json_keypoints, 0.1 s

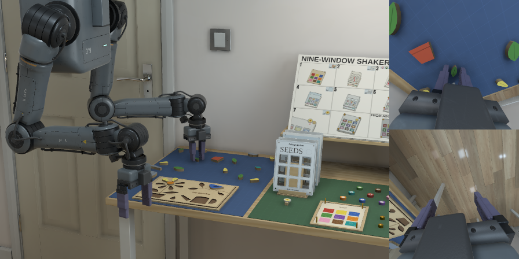R 300 -280 65, 0 0 -100, -34 -94 0, 94. L 330 361 17, 0 0 -100, -78 -63 0, 27. Base. Camera 835 -1777 720, -23 94 -26, 97 23 0
{"right": {"points": [300.2, -280.7, 184.7, 319.4, -226.7, 64.8, 280.9, -334.0, 64.5]}, "left": {"points": [329.9, 360.4, 137.3, 311.4, 345.8, 17.3, 348.0, 375.5, 17.3]}, "base": [0.0, 0.0, 0.000]}

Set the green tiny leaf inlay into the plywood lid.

{"left": {"points": [329.8, 360.2, 137.5, 320.9, 353.3, 17.5, 338.7, 367.7, 17.6]}}
